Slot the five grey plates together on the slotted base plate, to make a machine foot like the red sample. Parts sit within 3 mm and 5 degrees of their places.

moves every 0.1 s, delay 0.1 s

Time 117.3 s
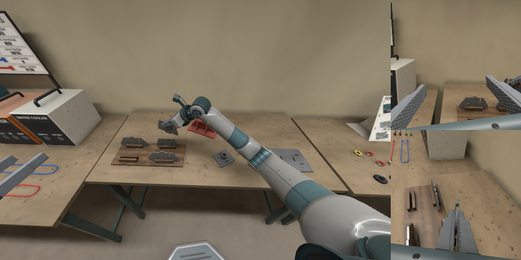C543 R461610386431562536546500589006e571612330 L370582313511507599597477491128e393643202

R570497520500515500500
R571498517500514500500e542504485
R571498514500515500500
R572500511500515500500
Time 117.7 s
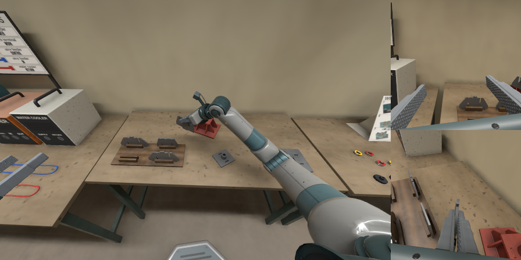C543 R485610394438562548561500579006e587613326 L370582313511507599597477491128e393643202

R572500508500515500500
R573501505500514500500
R573502502500514500500
R573502499500514500500
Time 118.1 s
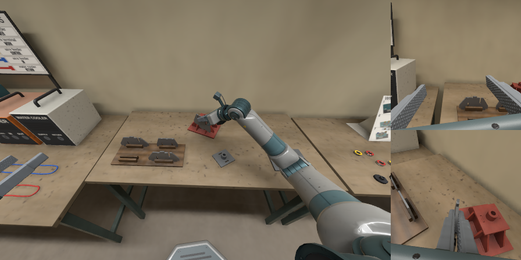C543 R509611397447562558574500567006e602614318 L370582313511507599597477491128e393643202

R572503495500515500500
R571504492500515500500
R571505489500514499500
R571505486500514499500
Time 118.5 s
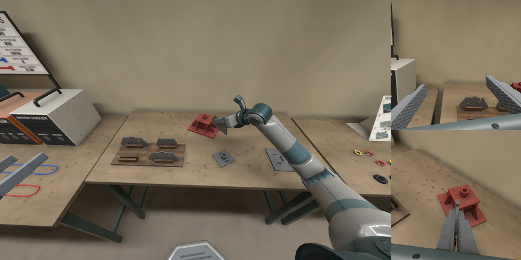C543 R534612395458562566584501554006e618614307 L370582313511507599597477491128e392643202

R570506484500513499500
R569507481500514500500
R568507479500513500500
R568507477500513500500
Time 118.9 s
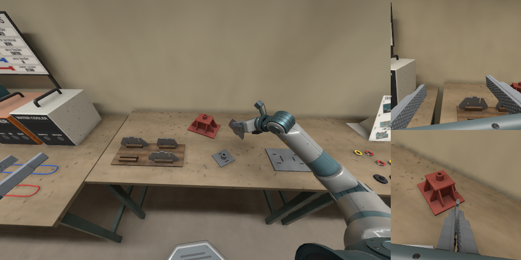C543 R555615391468562571591500541006e633612292 L370582314511507599597477491128e392643202

R568507475500513499500
R567508475500513499500
R567508475500513499500
R566508475500513500500
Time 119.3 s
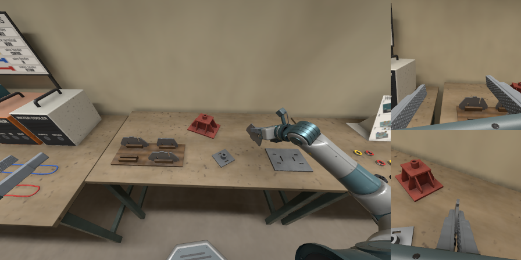C543 R581618382480562576597500525006e646606274 L370582314511507599597477491128e392643202

R566507475500513500500
R565507475500513500500
R565507475500513499500e509492450
R565509475500513499500e502501451
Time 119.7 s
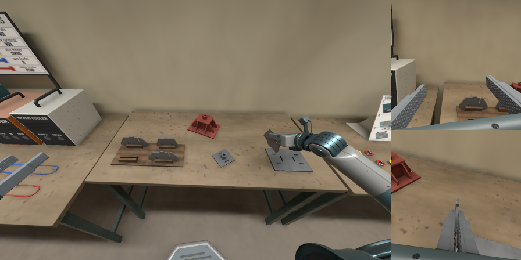C543 R604621374491562578599501510006e655598255 L370582314511507599597477491128e392643202

R556518478500512499500e496510457
R543528482500509499500
R526532489500506500500
R512531494
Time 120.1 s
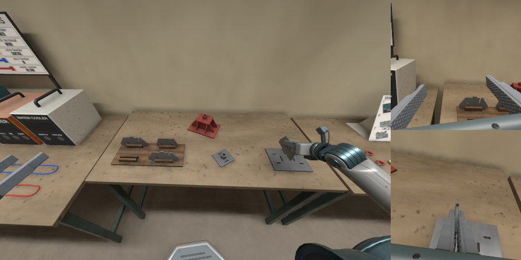C542 R622628368502562578600500498006e655600239 L370581314511507599597477491128e392643203

R503526497
R500522498
R499514499
hold
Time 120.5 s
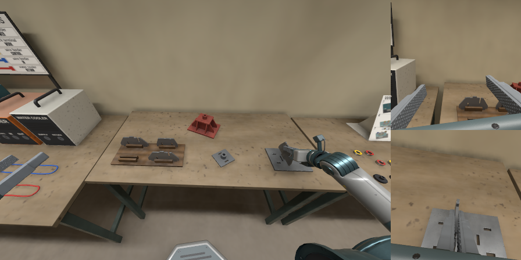C542 R624638367503562578600500496006e651606235 L370581314511507599597477491128e392643202

hold
hold
R500498498
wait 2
R499500498500500499500
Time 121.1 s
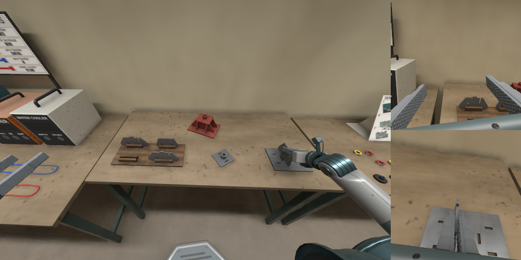C542 R624639367503562578600501496006e650607235 L370581314511507599597477491128e392643203

R498501498
R498502498
R499502498e500499499
R499502498
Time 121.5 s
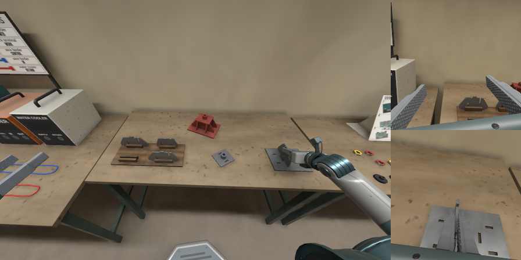C542 R624640367503563578600500496006e650608235 L370581314511507599597477491128e392643202

R499502499
hold
hold
hold
R500500498
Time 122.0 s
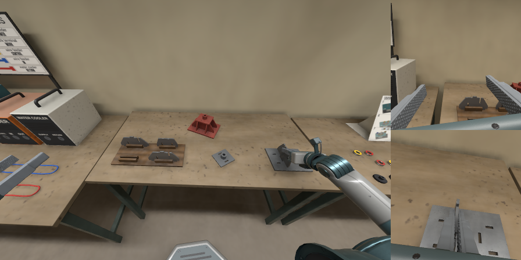C542 R624641367503562578600499496006e650608235 L370582314511507599597477491128e392643203

hold
hold
R499500499
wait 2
R499501499
hold
R499502499
hold
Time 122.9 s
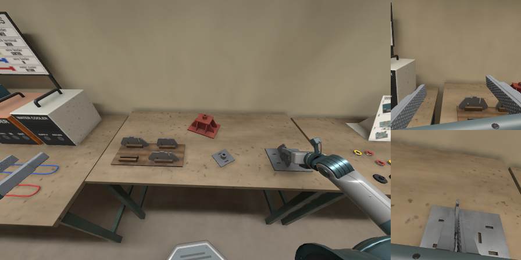C542 R624641367504562578600499496006e650608235 L370582314511507599597477491128e392643203

hold
R500500498
hold
hold
R499500499
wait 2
R499501499
hold
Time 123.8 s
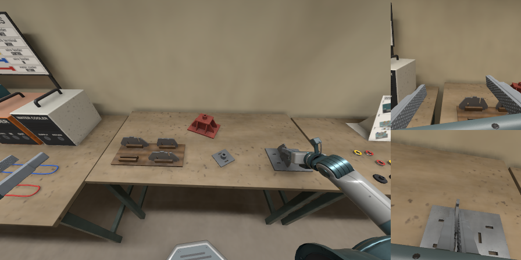C542 R624641367503562578600499496006e650608235 L370582314511507599597477491128e392643203

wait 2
R500499499
hold
R499500499
hold
R498500499
R499501499
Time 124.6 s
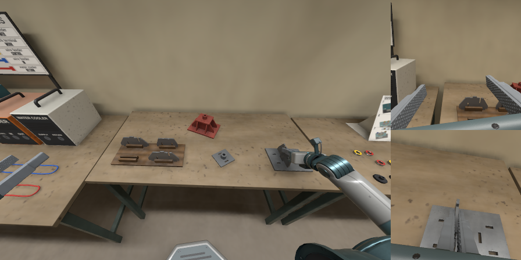C542 R624641367503562578600499496006e650608235 L370582314511507599597477491128e392643203

R500500499
hold
hold
hold
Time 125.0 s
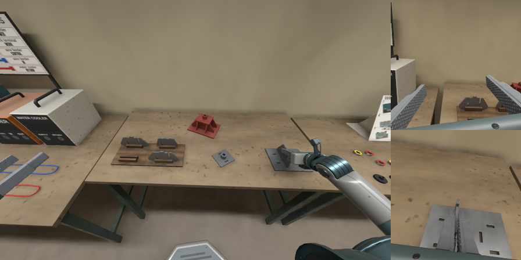C542 R624642367503563578600500496006e649608234 L370582314511507599597477491128e392643202

R500500499
R500503499
R500503499
hold
R500499498
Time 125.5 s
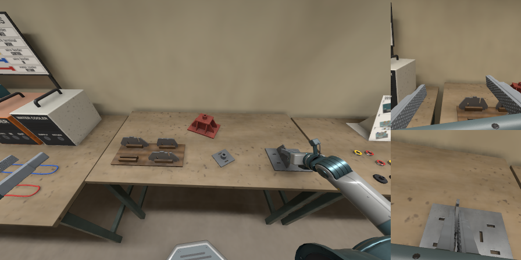C542 R624643367503562578600500496006e649609234 L370582314511507599597477491128e392643202

hold
hold
R500500499500500500516
hold
hold
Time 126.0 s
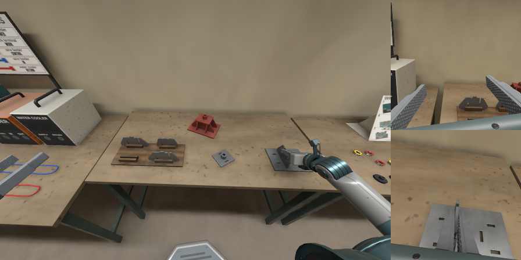C542 R624643367503562578600500496006e649609234 L370582314511507599597477491128e392643203

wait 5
R499498499
hold
hold
hold
R499489499
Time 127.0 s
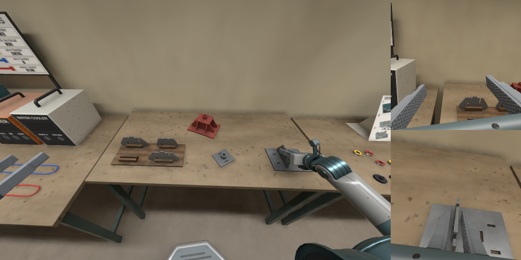C542 R624643367503562578600500496022e649609234 L370582314511507599597477491128e392643203

R499476499e509486505
R498458500e515477509
R494447501500499500500e518471514
R480448506500496500500e517471524
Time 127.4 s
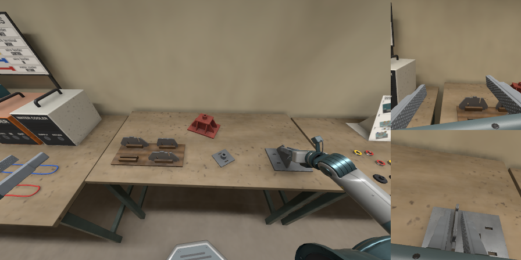C542 R623636367503562578600500496022e651606235 L370582314511507599597477491128e392643203

R462459512500492500504e514474534
R446475517500489500500e510480542
R437487520500487500500
R434494521500486500500
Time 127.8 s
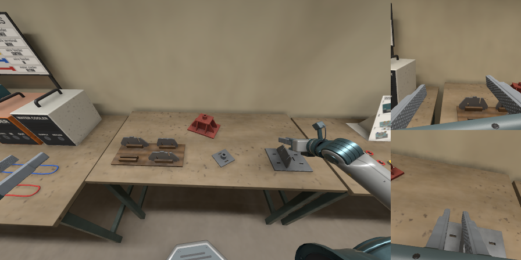C542 R613622370497562578600500504026e656597246 L370582314511507599597477491128e392643203

R433496521500486500503
R432496520500486501500
R432497520501485501500
R431497521501485501500
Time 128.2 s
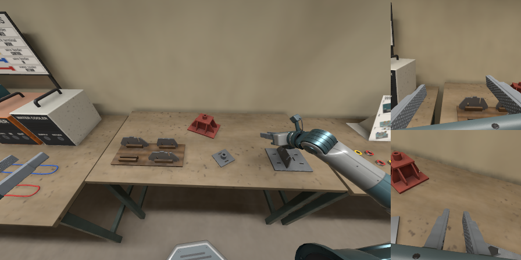C542 R590620378486563577598499519029e653599263 L370582314510507599597477491128e392643202

R431497521500485501504
R431497520500485501500
R431496519500485501500
R431497518501485500500
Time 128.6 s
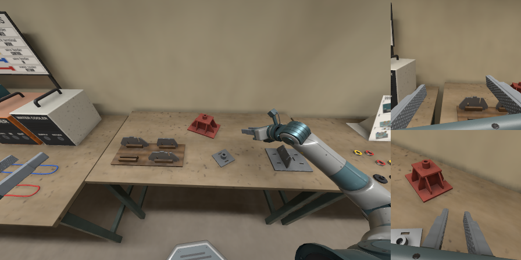C543 R567620385472563573594500535033e642608280 L370582314510507599597477491128e392643202

R431497516501485500503
R431498514501486500500
R431498512500486501500
R431498510500485501500
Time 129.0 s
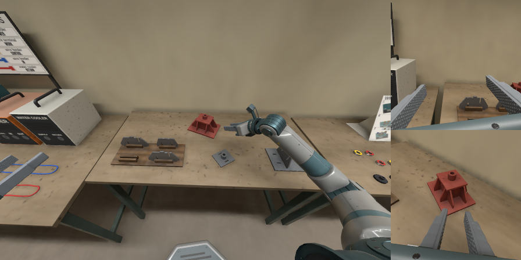C543 R544619391460562567586500551036e628614296 L370582314510507599597477491128e392643202

R431498509500485501500
R431499506500485500500
R430500504500485500503
R430500502500485500500
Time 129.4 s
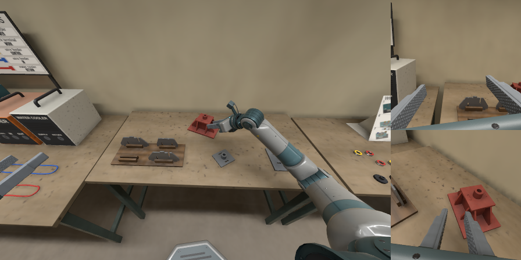C543 R520619395449562559576500565036e613617309 L370582314510507599597477491128e392643202

R431500501501485501500
R431500499501485501500
R431501496501485501500
R431502494500485500500
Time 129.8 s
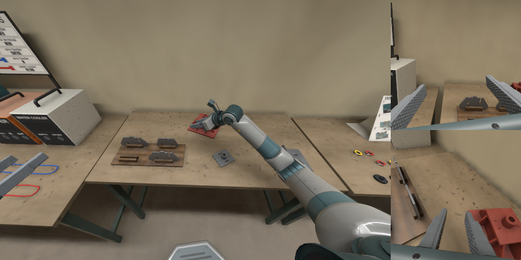C543 R495620396439562549563500578039e598617318 L370582314510507599597477491128e392643202

R432502492500485500500
R432502491500485500500
R433502489500485501500
R433503488500485501500
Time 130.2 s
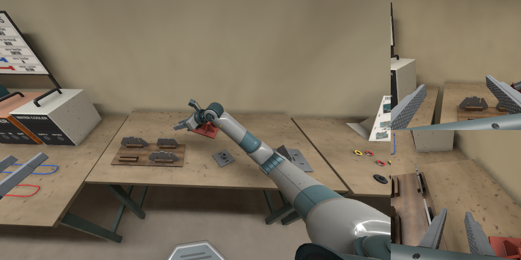C543 R471621394431562537548500588039e582615326 L370582313510507599597477491128e393643202

R433503487501485501500
R433503487501485501500
R433503486501485500500
R434502487500485500500
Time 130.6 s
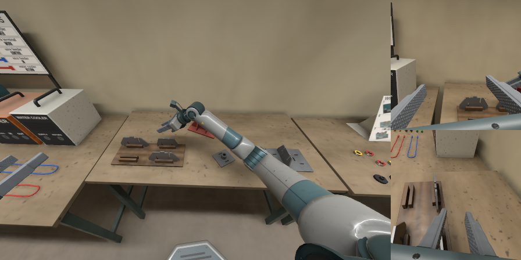C543 R448622390425562524531500595039e565612331 L370582313510507599597477491128e393643202

R435502487500486500500
R439502488500487501500
R445502488501488501500
R457502490501490500500
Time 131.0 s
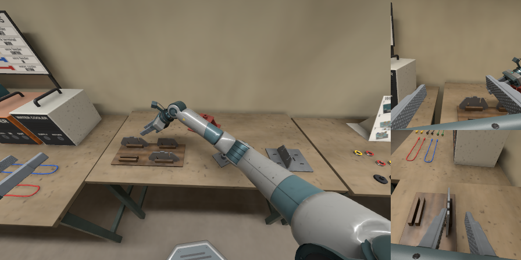C543 R425624386422562510514500599039e546606334 L370582313510507599597477491128e393643202

R469500493501493500500
R484500496
hold
R500499499
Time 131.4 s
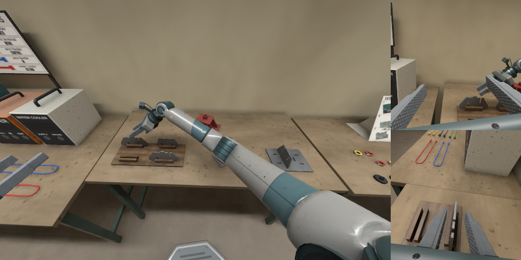C543 R412624383421562503504500600039e534601334 L370582313511507599597477491128e393643202

hold
hold
hold
hold
hold
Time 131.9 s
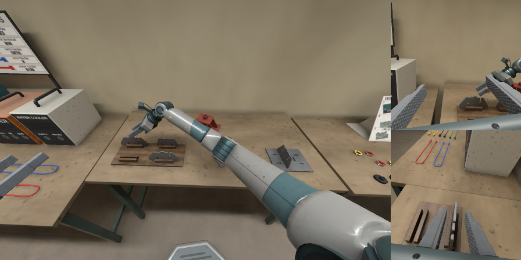C543 R412625383421562503504499600039e533601334 L370582313511507599597477491128e393643202

R502498499
R503498499
hold
hold
hold
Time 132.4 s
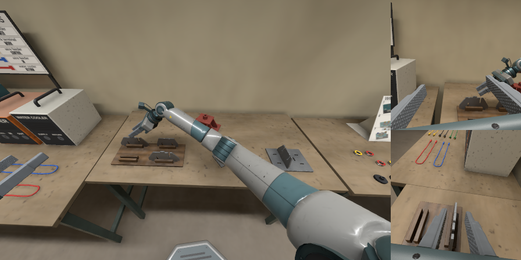C543 R412624383421561503504499600039e534601334 L370582313511507599597477491128e393643202

R496508499500500500497
R492518499500500500492
R486528499
R484532500500500500497
R486530500
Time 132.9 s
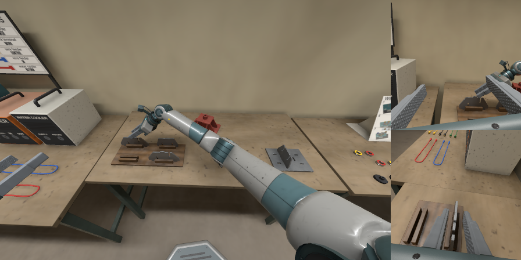C543 R409630383421561503504500600031e531602332 L370582313511507599597477491128e393643202

R489525499
R494515499
hold
hold
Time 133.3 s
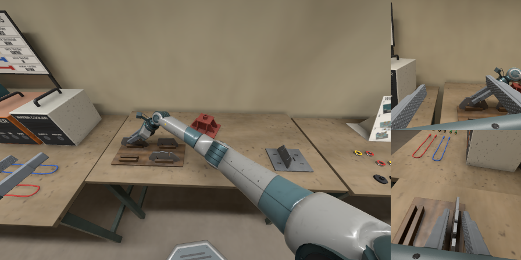C543 R405639383421562503503500600028e525603330 L370582313511507599597477491128e393643202

R501499499500500500472
hold
R501498499
hold
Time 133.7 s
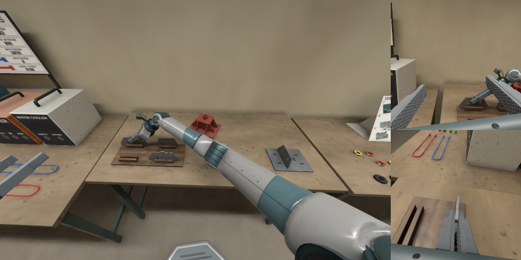C543 R404640383421562503503500600005e525603329 L370582313511507599597477491128e393643202

R501496499
R501489499
R501478499e499494502
R501461499
R502448499
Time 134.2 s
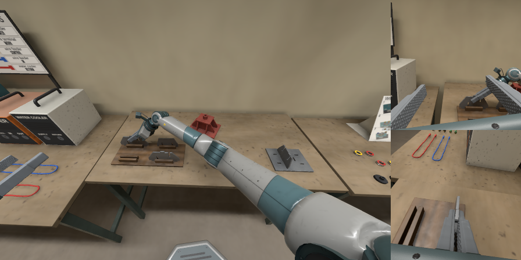C543 R404639383421562503504500600006e525603330 L370582313511507599597477491128e393643202

R502443499
R502447499500500501500
R501459499
R501470499
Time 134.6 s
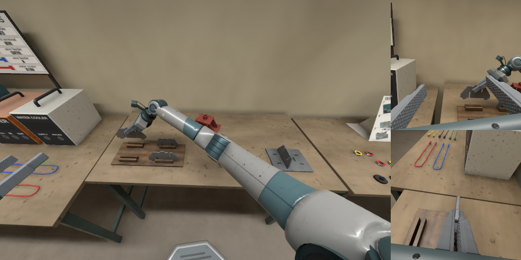C543 R405621383422562503504500600006e526596334 L370582313511507599597477491128e393643202

R501482499
hold
hold
hold
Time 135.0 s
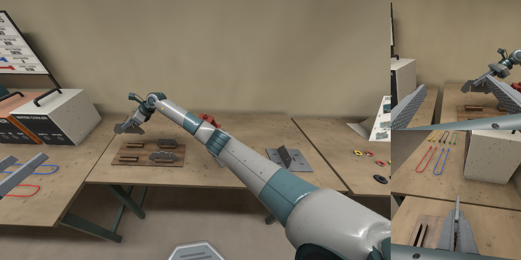C543 R404614383421562503504500600006e526593335 L370582313511507599597477491128e393643202

R513497498
R527496497
R546495496e539518503
R560495495
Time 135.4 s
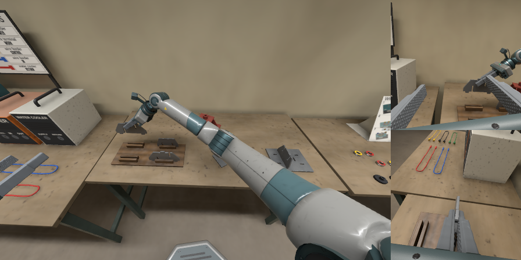C543 R410613383421562503504500600006e530594336 L371582313511507599597477491128e394643202

R568494494
R571494494
R572494494
R572495494
